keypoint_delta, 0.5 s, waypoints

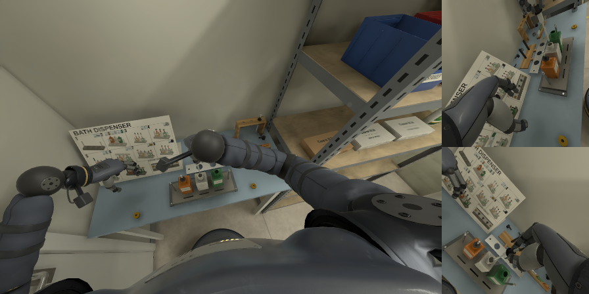R -88 454 270, 1 100 0, -46 0 89, 1, tips 15 36 124, 16 59 125, 7 45 63, -10 43 56, -22 42 51. L -350 524 215, 0 100 0, -52 0 -85, 62, tips 15 -8 125, 24 -85 125, 6 -85 125, -10 -40 66, -21 -39 60. Base. Camera 739, 0 82 58, 100 0 0

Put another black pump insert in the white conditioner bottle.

R501571498496501506500501498t501513496i502488496m500500500r500500500l500500500 L501499501498501495502501503t500500500i500499500m500500500r500500499l500500500 B500500500
